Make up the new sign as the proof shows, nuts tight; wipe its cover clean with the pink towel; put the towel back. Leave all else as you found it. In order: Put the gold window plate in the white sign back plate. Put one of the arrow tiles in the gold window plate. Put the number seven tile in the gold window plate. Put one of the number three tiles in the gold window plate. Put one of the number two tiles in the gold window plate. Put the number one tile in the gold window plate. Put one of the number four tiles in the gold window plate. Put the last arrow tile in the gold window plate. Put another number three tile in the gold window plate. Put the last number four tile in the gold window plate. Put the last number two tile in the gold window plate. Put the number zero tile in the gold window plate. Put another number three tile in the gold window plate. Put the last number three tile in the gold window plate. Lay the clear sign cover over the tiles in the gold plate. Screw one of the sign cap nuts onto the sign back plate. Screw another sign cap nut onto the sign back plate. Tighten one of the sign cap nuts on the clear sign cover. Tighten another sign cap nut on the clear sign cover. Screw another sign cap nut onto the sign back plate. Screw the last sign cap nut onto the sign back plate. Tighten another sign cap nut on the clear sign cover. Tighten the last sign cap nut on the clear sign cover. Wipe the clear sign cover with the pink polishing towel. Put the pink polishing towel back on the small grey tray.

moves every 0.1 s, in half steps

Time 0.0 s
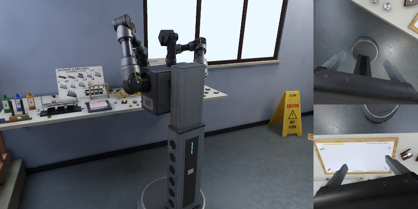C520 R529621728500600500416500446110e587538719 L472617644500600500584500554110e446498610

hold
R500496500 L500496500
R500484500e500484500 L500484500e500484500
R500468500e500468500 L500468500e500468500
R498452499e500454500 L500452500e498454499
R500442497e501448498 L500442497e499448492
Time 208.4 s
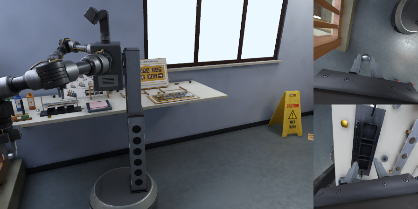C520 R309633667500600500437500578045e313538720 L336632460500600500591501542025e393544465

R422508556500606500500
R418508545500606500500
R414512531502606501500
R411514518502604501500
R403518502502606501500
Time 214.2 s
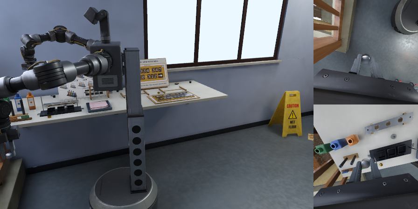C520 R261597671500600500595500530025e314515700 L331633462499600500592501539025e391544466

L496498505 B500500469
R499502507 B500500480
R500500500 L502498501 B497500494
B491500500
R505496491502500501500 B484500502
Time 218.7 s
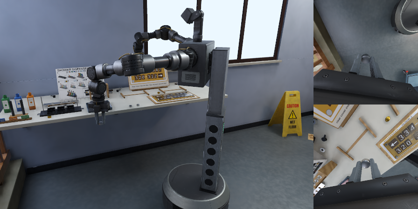C520 R461598762500600499597500477025e518515758 L412632547500600500599500486025e467544517

B500500420
B500500426
B500500432
B500500440
R500498497 B500500448
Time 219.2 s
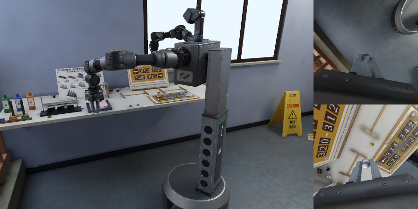C520 R496598787499600499589500454025e552515770 L396632590500600500593500462025e440544550

R498498496 L501500496 B500500458
B500500470
B500500481
R497500498 L500500497
R497500498 L499500494
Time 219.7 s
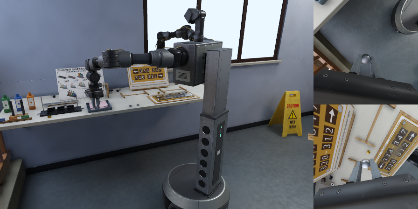C520 R508598793499600500585500447025e566515771 L393632605499600500589500455025e432544563

R497500498
hold
hold
hold
R508504499500490500500 L510498510500498500500
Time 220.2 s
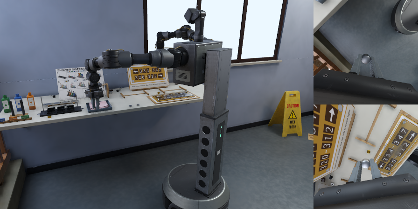C520 R508598792499600500585500447025e565515771 L393632604499600500589501455025e433544563

R517508495500476500500 L522500523500496500500
R532518492500454500500 L546500545500492500500
R547526489500432500500 L566498565500488500500e494488521
R564536487500412500500 L587496587500484500500e489484530
R571542485500398500500e567506531 L598496599500482500500e484486549
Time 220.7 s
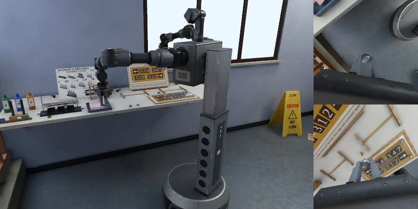C520 R515602790500600500599500486025e573514775 L404632615499600500593501462025e432543566

R575546483500392500500e571518533 L606498605501480498500e481496562
R573546482500388500500e571526533 L607500606501480498500e479494578
R573548482500390500500 L606502605501480498500e480484592
R573550482500390500500e566532527 L604504604500480497500e482484606
R575550483500390500500e565532524 L604504607500480497500e485490621
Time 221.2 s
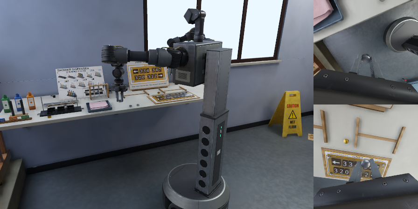C520 R533614786500600500573500569025e589519782 L428632640499600500597501478025e427540585

R575554483498390499500e565542524 L606508605500480497500e490500628
R575556483498390499500e563542520 L604508607501480498500
R573558482500390500500e563542517 L603510605501480498500
R573558482500390500500e564548516 L603512605500482500500
R573560482500388500500 L604516604500482500500e534504650
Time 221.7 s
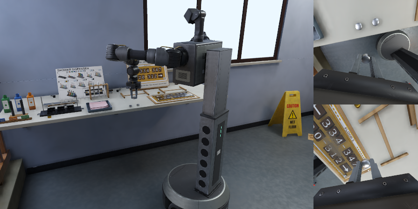C520 R552628782500600500482500598025e604529787 L455635668500600499600500495025e428541616

R576562482500388500500e567558510 L606518605502480501500e545498649
R575564483500390500500e565554506 L604518604503480500500e554504638
R571564482499396502500e569562504 L602518602501480498500e564514631
R564564484500406500500e554554500 L601520601501480498500
R550560486500424500500 L602522602500480500500
